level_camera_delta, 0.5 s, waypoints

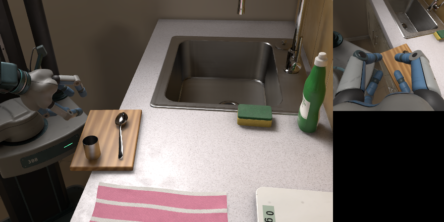R -282 556 844, 52 69 51, 43 30 -85, 52, tips 0 -35 158, 35 0 157, 0 36 157, -36 0 157. Camera 1549, -2 58 82, 100 4 0

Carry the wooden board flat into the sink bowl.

R483539501561521489501t500500499i500500500m500500500r500500500
